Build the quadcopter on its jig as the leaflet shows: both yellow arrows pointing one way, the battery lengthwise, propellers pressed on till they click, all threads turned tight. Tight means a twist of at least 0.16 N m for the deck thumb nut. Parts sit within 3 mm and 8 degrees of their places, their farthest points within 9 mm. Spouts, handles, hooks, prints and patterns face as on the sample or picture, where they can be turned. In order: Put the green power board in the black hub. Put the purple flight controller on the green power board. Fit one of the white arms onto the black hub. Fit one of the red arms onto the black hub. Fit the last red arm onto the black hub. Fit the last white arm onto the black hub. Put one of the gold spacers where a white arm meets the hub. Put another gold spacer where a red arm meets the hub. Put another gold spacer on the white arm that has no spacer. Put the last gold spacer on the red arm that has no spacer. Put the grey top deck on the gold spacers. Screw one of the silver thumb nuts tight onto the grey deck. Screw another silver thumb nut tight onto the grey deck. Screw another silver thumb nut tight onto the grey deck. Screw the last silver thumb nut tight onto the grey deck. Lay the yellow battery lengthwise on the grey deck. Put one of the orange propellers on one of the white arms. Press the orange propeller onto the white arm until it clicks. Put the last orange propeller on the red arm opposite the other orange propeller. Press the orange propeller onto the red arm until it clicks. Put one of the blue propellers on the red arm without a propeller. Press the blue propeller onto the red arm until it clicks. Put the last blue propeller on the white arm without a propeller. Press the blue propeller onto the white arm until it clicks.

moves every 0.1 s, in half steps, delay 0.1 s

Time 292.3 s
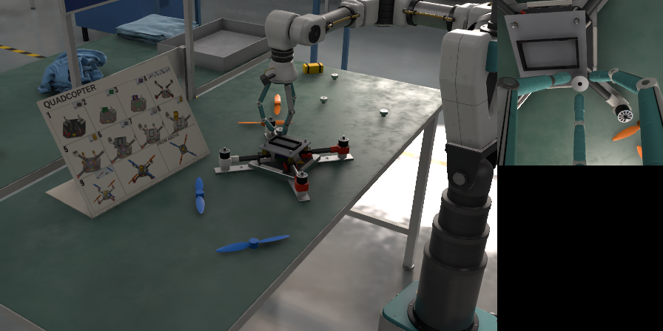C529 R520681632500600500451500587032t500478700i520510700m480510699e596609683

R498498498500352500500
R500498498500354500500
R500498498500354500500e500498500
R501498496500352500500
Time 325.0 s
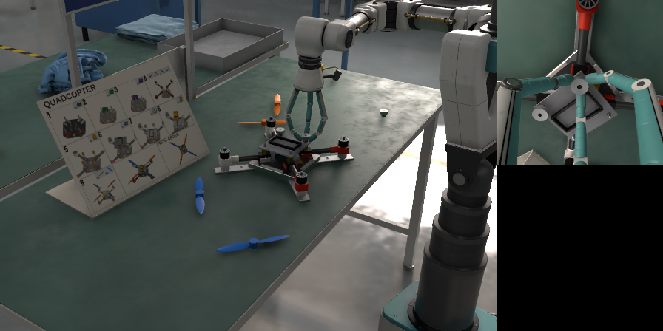C529 R537682620499600500468500405018t500484699i513507699m487509699e600614687

R500498498500648500500
R500498498500648500500e502506500
R500498498500650500500
R500498498500648500500
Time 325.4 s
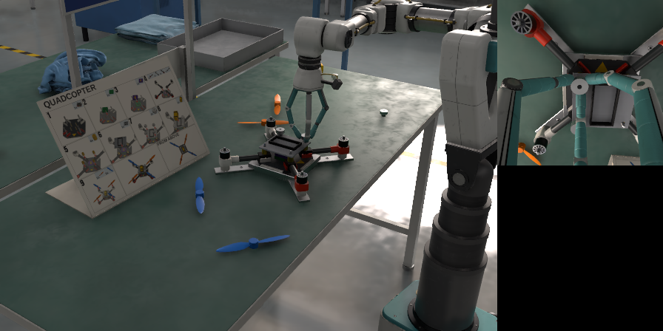C529 R537682620500600500408500461018t500484699i513507699m487509699e600616686

R501498496500648500500
R501498496500648500500
R503498496500648502500e504508503
R501496496500648502500i484492494m515487494
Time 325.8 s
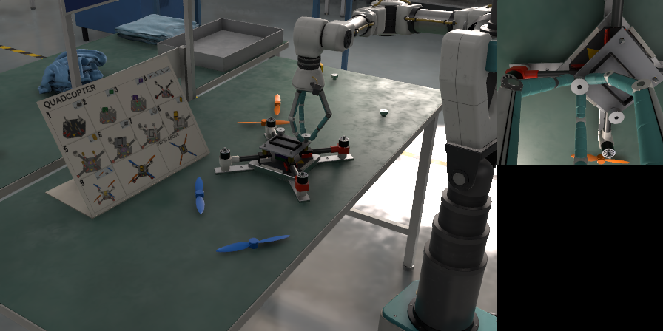C529 R537682620500600500410500543018t500484699i513507699m487509699e600617686

R500496498500648502500
R501496496500650500500
R501498496500646500500
R501498496500626500500
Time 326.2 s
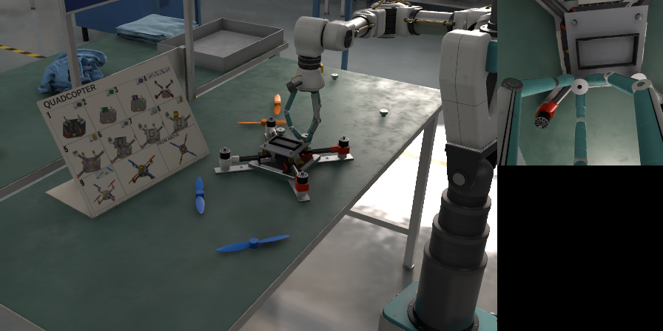C529 R537682620500600500473500596018t500484699i513507699m486509699e600619686

R501498496500598500500
R501496496500560500500
R501496496500530500500
hold
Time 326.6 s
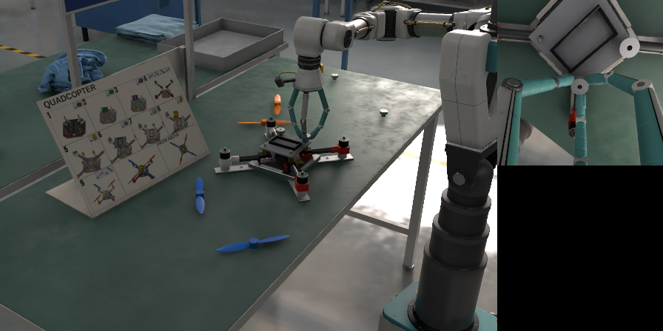C529 R537682620500600500525500597018t500484699i513507699m487509699e600621685

hold
hold
Rt500509497i488493495m511490495
R501496496500494500500t500503499i496498499m504497499
R501494496500474500500t500499500i501500500m499500500
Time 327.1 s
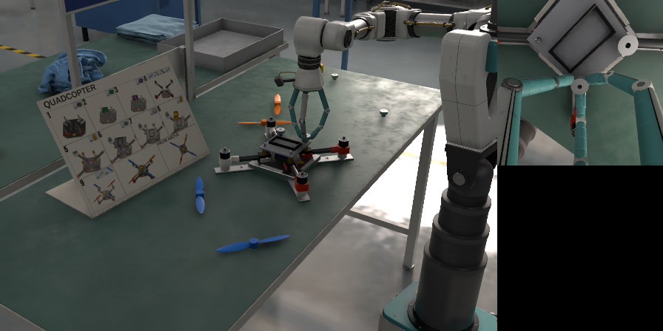C529 R537682620500600500528500596019t500484699i513507699m486509699e600621685

R501494496500448500500t500499500i501501500m499501500e503488505
R501494496500412500500t500498500i501500500m499501500
R500496498500382500500t500497500i501500500m498501500
R500498498500362500500t500497500i502501499m497501500
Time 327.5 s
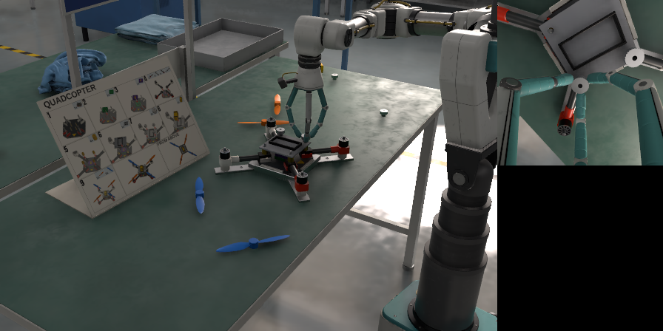C529 R537682620500600500495500600024t500482699i516509700m485510700e600620686

R500498498500354500500t500499500i502501499
R500498498502352500500t500499500i502501500m498501500
R500498498502352500500i502501501e501484504
R500498498500352500500t500499501m499500500
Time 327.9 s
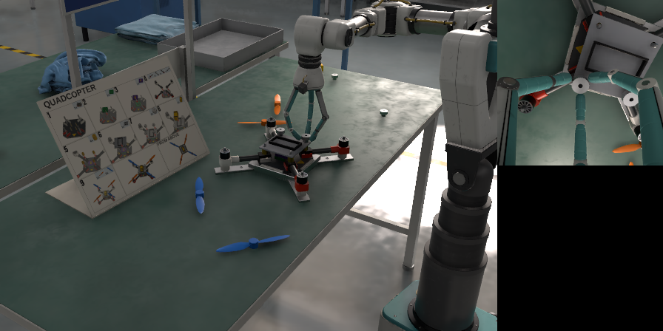C529 R537682620500600500423500564029t500479699i518510699m482511700e600618686

R500498498500352500500t500499501
R500498498500352500500
R500498498500352500500
R500498498502352498500
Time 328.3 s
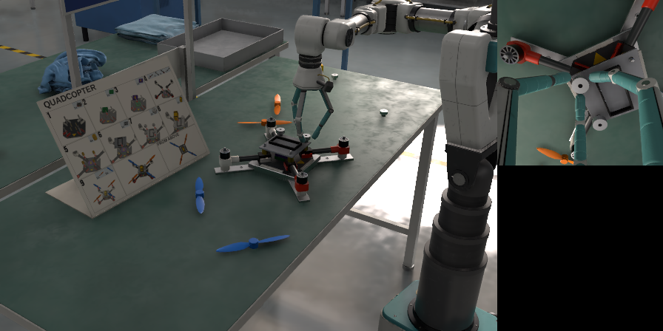C529 R537682620499600500401499485031t500478700i519511700m481511700e600616686

R500498498502352498500
R500498498502350500500e500488500
R501498496500350500500
R500498498500350500500
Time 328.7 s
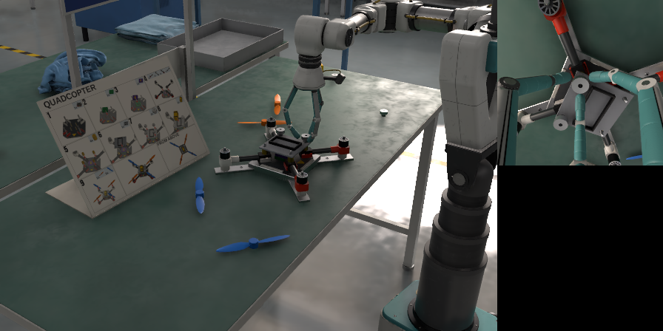C529 R537681620500600500446500416031t500478700i519511700m481511700e600615686

R501500496500352498500
R498500498500352500500
R499498496500352500500
R498498498500352500500e502490502
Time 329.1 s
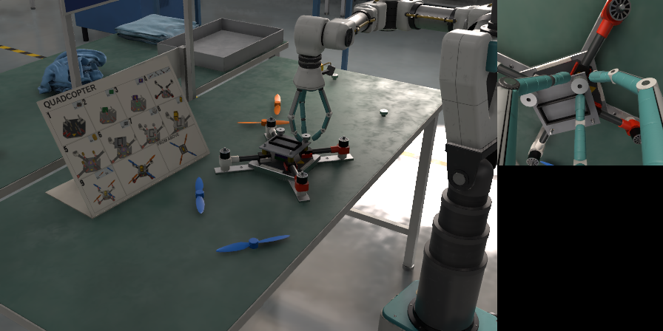C529 R537682620500600500527500404031t500478700i519511700m481511700e600614687

R500498498502352500500
R500498498502352500500
R501498496502354500500
R501500496500374500500
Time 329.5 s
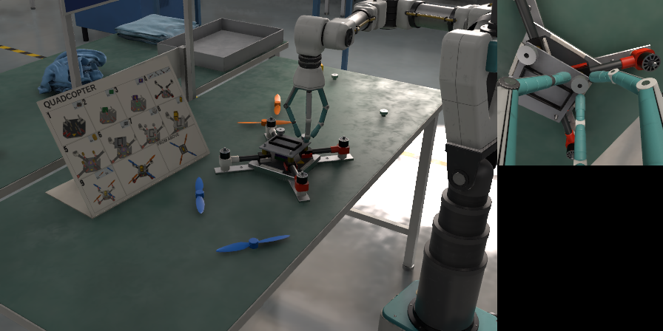C529 R537682620500600500590500456031t500478700i519511700m481511700e600612687

R500504498500402500500
R500504498500440500500
R500502498500470500500
hold
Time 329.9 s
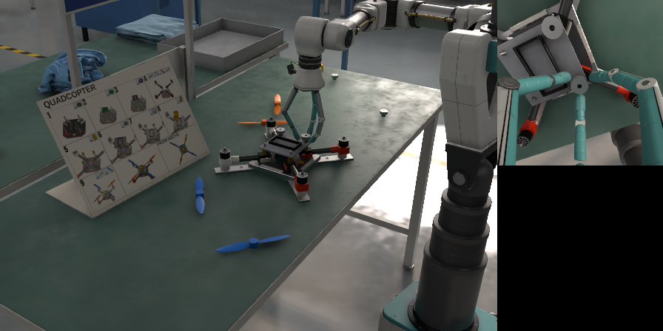C529 R537682620500600500600500508031t500478700i519511700m481511700e600612687

hold
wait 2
R500498498500502500500t500506500i495497500m505497500
R500498498500508500500
R500498498500526500500t500506500i495497500m505497500
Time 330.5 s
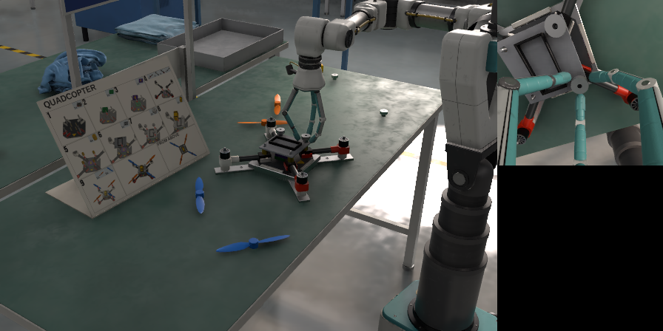C529 R537682620500600500599500510028t500480700i518510700m482511700e600612687

R500500498500552500500t500501500i495497500m505497500
R500500498500588500500t500503499i497499499m502498499e500500500
R500500498500618500500t500508497i490496496m508494496
R499498496500636500500t500514495i484493494m514491494
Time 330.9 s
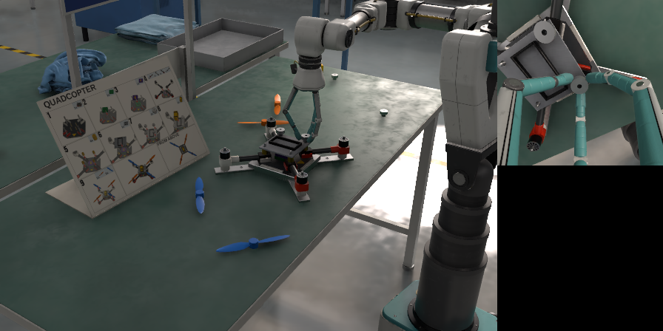C529 R537682620500600500599500485021t500482700i515507700m486509700e600613687

R499498496500644500500t500511496i487494495m513492495
R501498496500648500500t500511497i486493495m514491495
R501498496500648500500t500512496i484493494m515489494
R501498496500648500500t500513496i482492493m517488493e500504500
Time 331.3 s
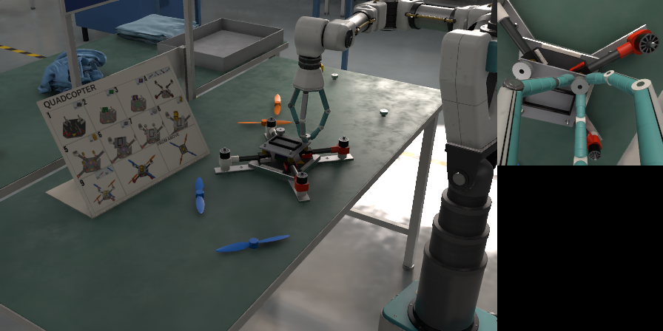C529 R537682620500600500559500419019t500484699i514507699m487509699e600614687

R500498498500648500500t500514496i482491493
R500498498500650500500m518488492
R500498498500650500500i482492493
R500498498500650500500m517488493
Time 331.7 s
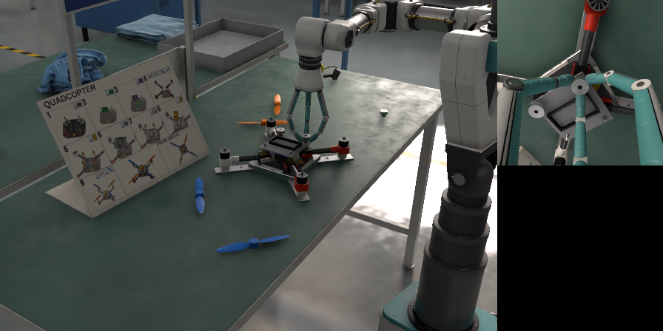C529 R537682620499600500479500402018t500485699i514507699m487509699e600615687

R498498498500648500500
R498496498500648500500e502506500
R500496498500648500500
R500498498500648500500
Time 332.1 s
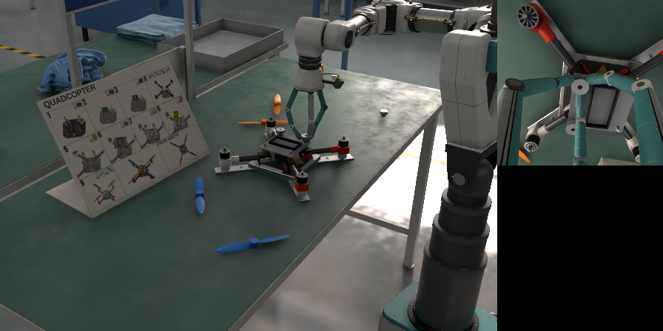C529 R537682620500600500413500452018t500485699i513507699m487509699e600617686

R501498496500648500500
R500498498500650500500
R500496498500650500500t500510496i484493494m514488494
R500496498500650500500t500512496i482493493m516487493e502508500
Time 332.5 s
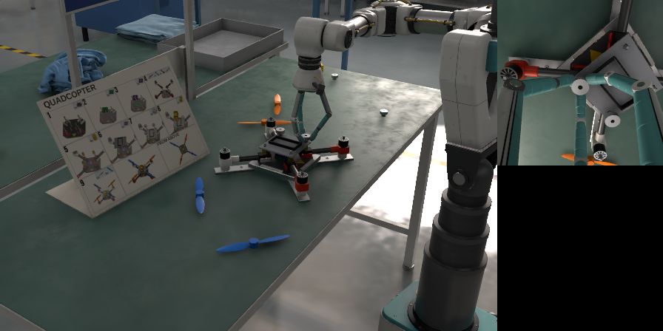C529 R537682620500600500406500533018t500485699i513508699m487509699e600618686

R503496496500648500500i481492493m518486492
R503498496500648500500t500513496m518487492
R503498496500644500500
R503498496500624500500
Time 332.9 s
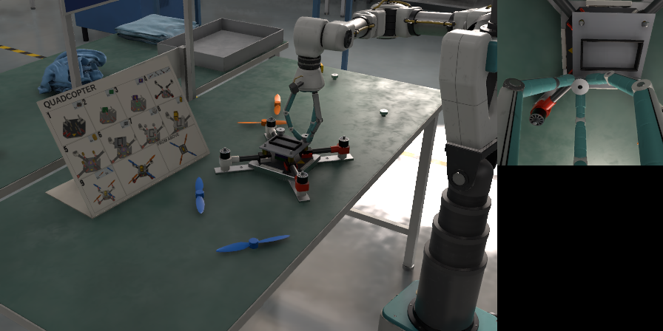C529 R537682620500600500463500593018t500485699i513508699m486509699e600620686

R503496496502598500500
R503496496502562500500
hold
hold
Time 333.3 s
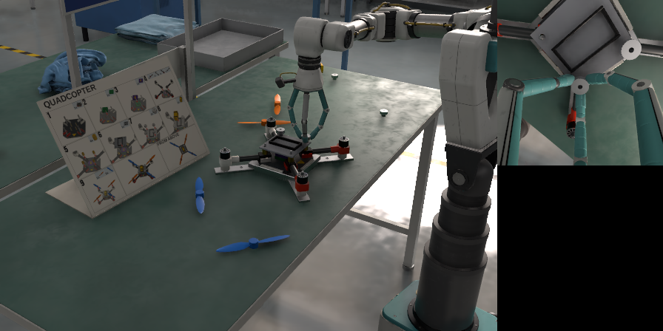C529 R537682620500600500523500597018t500485699i514507699m487508699e600622685

hold
hold
R503496496500496500500t500510497i485495495m513490495
R503496496500492500500t500503499i495498498m505497498
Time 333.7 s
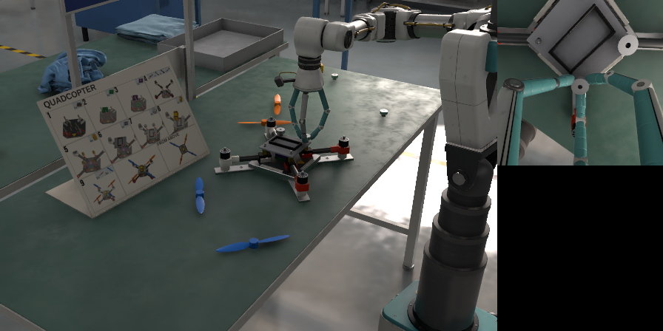C529 R537682620500600501528499596018t500485699i514507699m487508699e600622685

R503494496500472500500t500499500i501500500m499500500
R503494496500446500500t500499500i501500500m499501500
R500494498500410500500t500499500i501501500m498501500
R500494498500382500500t500498500i501501500m498501500e501482504
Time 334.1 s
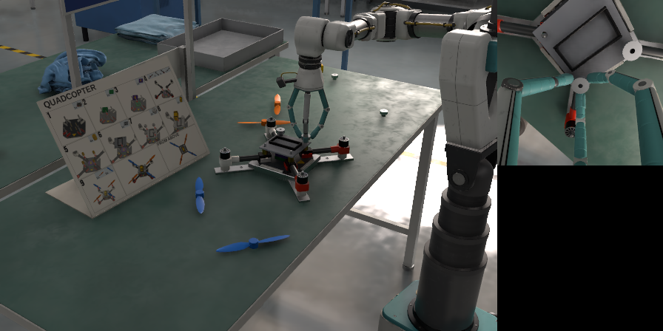C529 R537682620500600500510500599023t500482700i516509700m485509700e600622685

R500496498500362500500t500495500i504502500m496502500
R500496498500354500500t500496500i503502500
R501498496500352498500
R498500498500352498500
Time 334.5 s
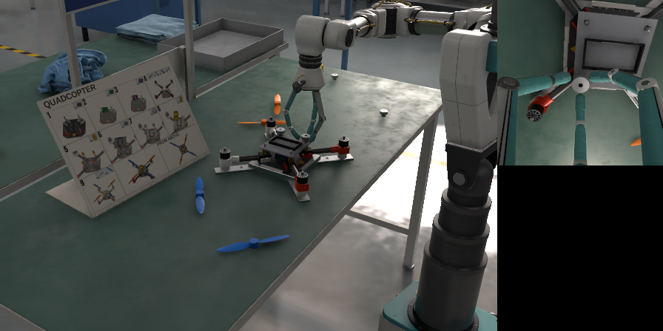C529 R537682620499600500438500579031t500478700i519511700m481511700e600619686

R498500498500352500500
R498498498500350500500
R500498498500350500500e501484504
R500498498502350500500
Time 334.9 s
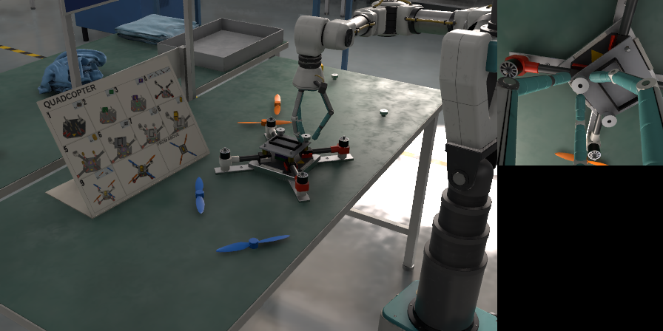C529 R537682620500600500400500506031t500478700i519511700m481511700e600618686

R500498498502352500500
R501498496500352500500
R500498498500352498500
R500498498500352498500
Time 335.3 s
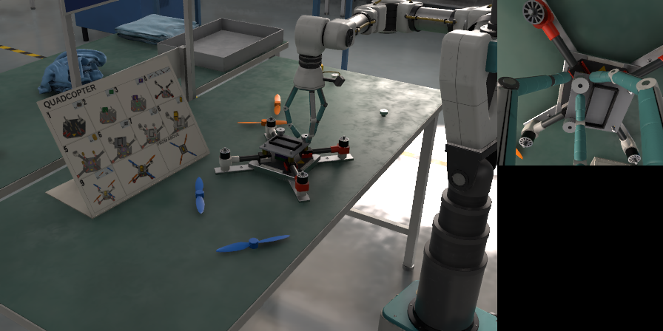C529 R537682620500600500430500429031t500478700i519511700m481511700e600616687

R500498498502350500500
R501498496500350500500e502490502
R501498496500350500500
R499498496500352500500
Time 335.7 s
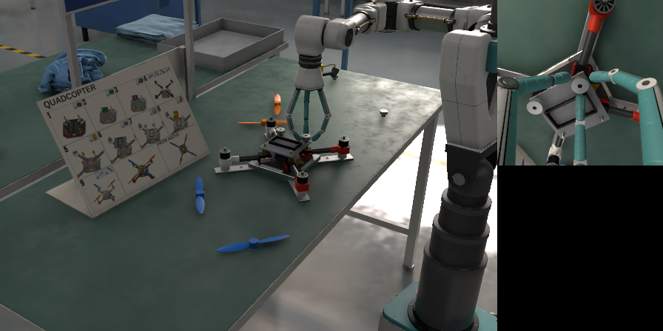C529 R537682620500600500507500400031t500478700i519511700m481511700e600615687

R498498498500352500500
R500498498500352500500
R500498498502352500500e500490500
R500500498502354500500
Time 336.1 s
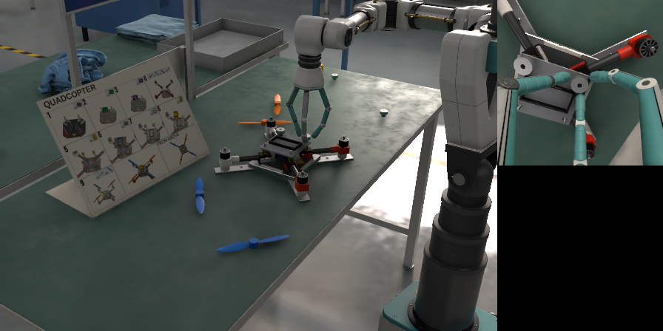C529 R537682620500600500579500439031t500478700i519511700m481511700e600613687

R501502496500374500500
R501504496500400500500
R500504498500438500500
hold
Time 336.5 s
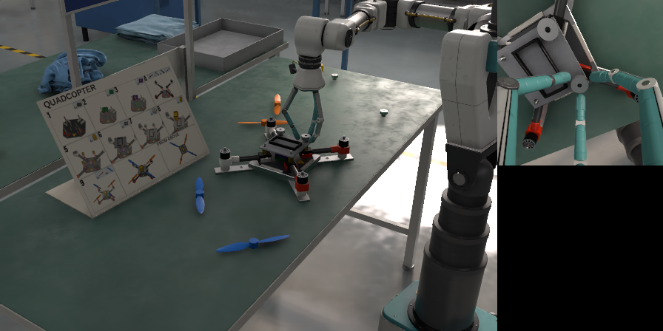C529 R537682620500600500600500504031t500478700i519511700m481511700e600612687

hold
hold
hold
R498498498500502500500t500503500i497498500m502498500
R498498498500508500500t500505500i495497500m504497500
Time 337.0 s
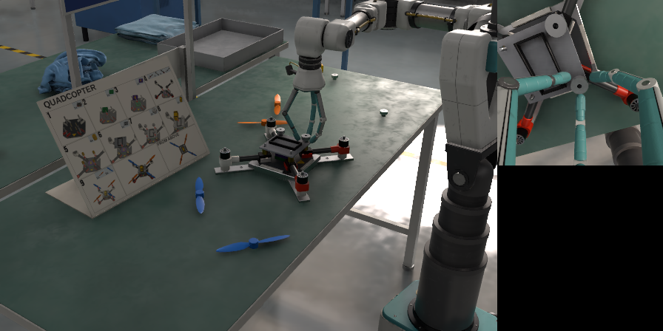C529 R537682620500600500599500512031t500478700i519511700m481511700e600613687

R498498498500528500500t500505500i495497500m504497500
R501498496500552500500t500505500i495497500m504497500
R501498496500588500500t500501500i495497500m505497500
R501498496500618500500t500504499i494497498m504498499
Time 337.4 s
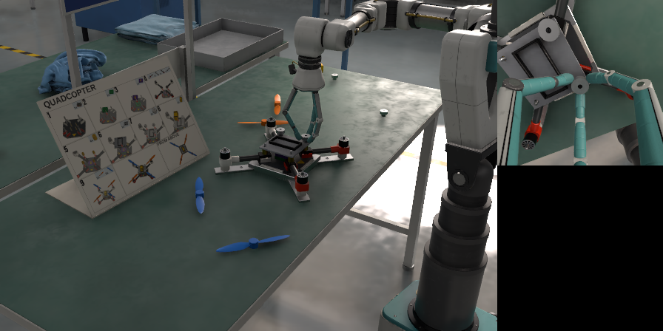C529 R537682620500600500600500494021t500483700i515508700m485509700e600613687

R500498498500638500500t500510497i488494495m510494496e502502500
R500500498500646500500t500515495i481491492m516491493
R500498498500648500500t500515495i481491492m516490493
R503498496500648500500t500514495m516490493
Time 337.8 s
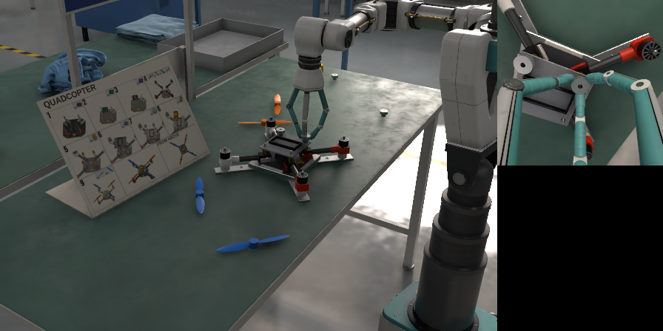C529 R537682620500600500568500426018t500484699i514507700m486508700e600613687

R501498496500648500500i482490492
R501498496500650500500m517492493
R501498496500650500500e500506500
R501498496500650500500
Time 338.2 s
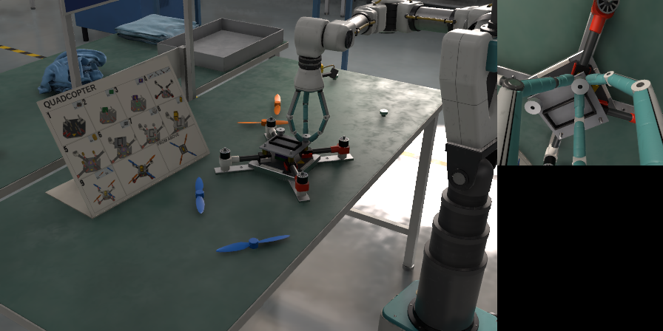C529 R537683620500600500489500401018t500484699i513508700m486507699e600615686

R501496496500648500500
R501496496500648500500
R501498496500648500500
R500498498500650500500i483488493m518492493
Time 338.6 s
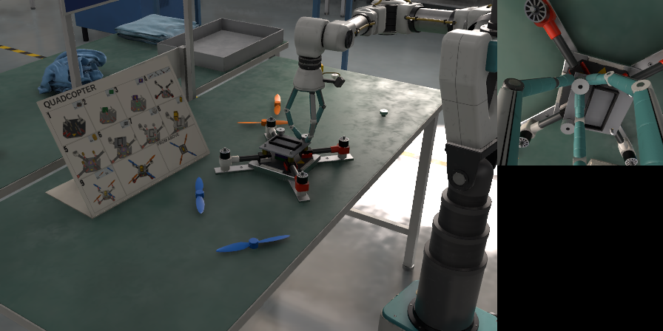C529 R537683620500600500419500442018t500485699i513508700m486508699e600617686

R500498498500650500500e502508500
R500496498500650500500
R501496496500650500500
R501496496500648500500
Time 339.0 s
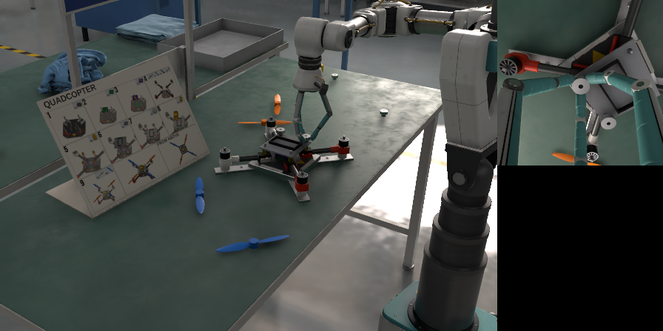C529 R537683620500600500403500523018t500485699i514507700m487509699e600618686

R500498498500648500500t500512496i480491492m515489493
R500498498500648500500i479493492m514487493
R500498498500650500500
R500496498502646500500i479494492m513487494e502510500
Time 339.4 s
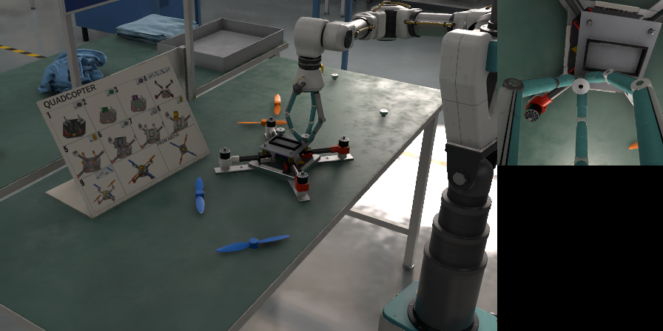C529 R537683620500600500453500588018t500485699i515506700m488510699e600621686

R500496498502626500500
R500496498502598500500
R500496498500562500500
hold
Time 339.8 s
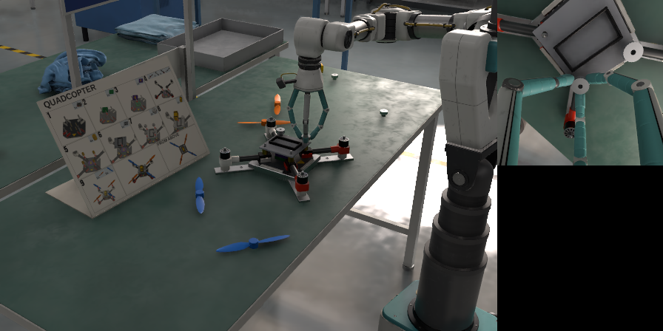C529 R537683620500600500520500598018t500484699i513508700m486507699e600623685

Ri481491492m516491493
R503496496
Ri482490492m517492493
hold
Rt500507498i490495497m509496497
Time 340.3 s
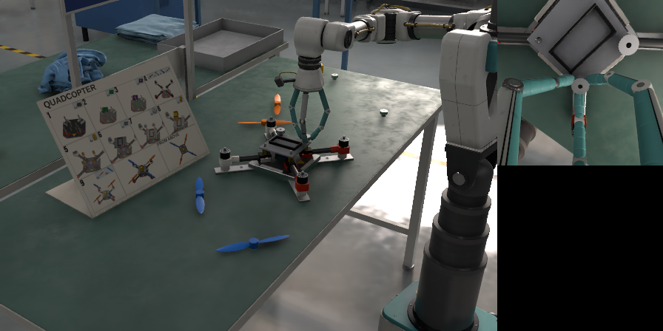C529 R537683620500600500528500596018t500484699i513508700m486507699e600623685

R501496496502496500500t500499500i499500500m499500500
R500496498500484500500i500501500m499500500
R500494498500462500500t500499500i501501500m499500500
R500494498500430500500t500498500i501501500m499501500
R500494498500396500500t500497500i502501500m498502500
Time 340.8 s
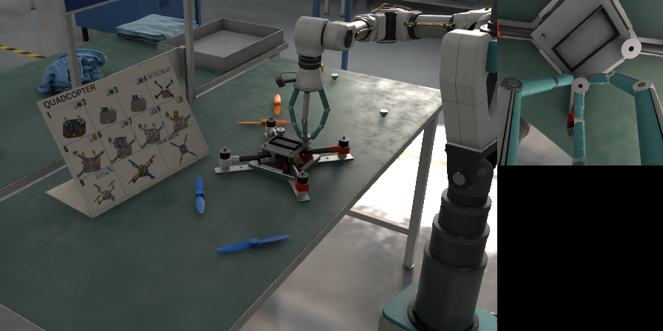C529 R537682620500600500516500599023t500482699i515510700m484507699e600623685

R500496498500370500500t500497500i503501500m497502500
R500498498500358500500e501482504
R500498498502352500500t500499500i502501499
R500498498502352500500t500499500m500501500
